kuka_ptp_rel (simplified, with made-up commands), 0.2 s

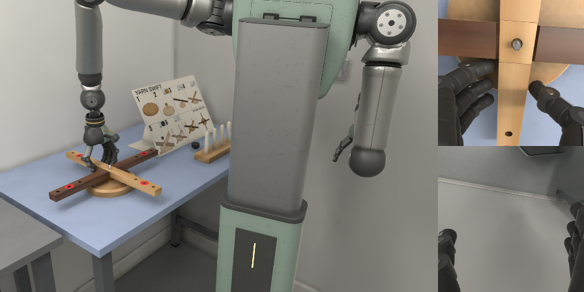R joints -14 2 -2 123 6 -108 -93, 365 -237 905, 1 0 -100, 0 100 0, 126, tips 0 -75 145, 23 74 147, 0 74 147, -23 74 147. L joints 68 131 -138 107 -24 1 43, -53 588 891, 1 -3 -100, -97 25 -2, 41, tips 0 30 144, 23 -28 147, 0 -28 147, -23 -28 147. Torso joints 884. Base. Camera -1019 -167 1477, 87 30 -39, 34 -94 5

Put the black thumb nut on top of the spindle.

L: PTP_REL {A1 -1.55, A2 0.87, A3 1.70, A4 1.06, A5 -0.49, A6 0.35, A7 0.09}
L: GRIP(48.0)
L: SET_thumb({thumb_x 0.0, thumb_y -1.6, thumb_z 0.5})
L: SET_middle({middle_x 0.0, middle_y 1.1, middle_z 0.0})
